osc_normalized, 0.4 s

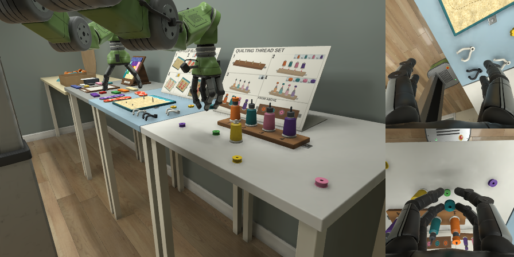R 443 -7 107, 0 0 -100, 4 100 0, 18, tips 19 -17 147, 18 17 147, -18 19 148, -18 -19 147. L 361 442 135, 0 0 -100, 86 -52 0, 126, tips 18 74 147, 18 -74 147, -18 -74 147, -18 74 147. Base. Camera -92 -604 297, 59 74 -32, 77 -63 -5

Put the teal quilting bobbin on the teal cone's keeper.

[0.477, -0.240, 0.196, 0.000, 0.000, 0.000, 0.70, 0.000, 0.000, 0.000, 0.000, 0.000, 0.000, 0.000, -0.015, -0.006, 0.000, 0.009, -0.004, 0.000, 0.000, 0.000, 0.000, 0.000, 0.000, -1.00, 0.000, 0.000, 0.000, 0.000, 0.000, 0.000, 0.000, 0.000, 0.000, 0.000, 0.000, 0.000, 0.000, 0.000, 0.000]
